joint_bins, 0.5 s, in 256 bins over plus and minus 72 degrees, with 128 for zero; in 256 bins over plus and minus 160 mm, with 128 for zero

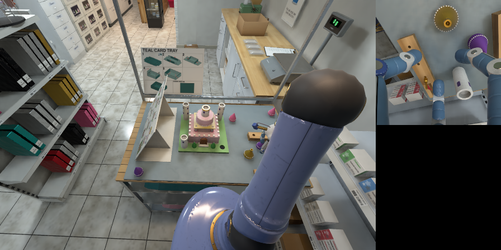R joints 12 20 -22 116 11 46 9, 402 -202 150, -1 1 -100, 65 -76 -1, 51, tips 0 -33 147, 29 17 147, -29 17 147. Torso joints 587. Base. Camera 17 154 757, 64 2 -77, 3 -100 0

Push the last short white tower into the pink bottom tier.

147 149 126 96 136 141 103 91 128 128 128 128 128 128 128 128 128 128 128 128 128
